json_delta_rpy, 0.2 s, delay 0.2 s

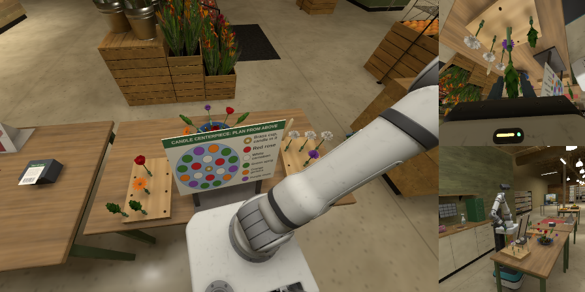R 256 -437 332, 48 40 -78, -75 64 -14, 36. Base. Head -14 54. Camera -5 133 830, 57 -14 -81, -24 -97 0

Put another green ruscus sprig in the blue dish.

{"arm": {"position": {"x": 23.5, "y": 19.4, "z": 18.2}, "rotation": {"roll": -5.9, "pitch": 0.6, "yaw": 5.6}, "grip": 0.30}}
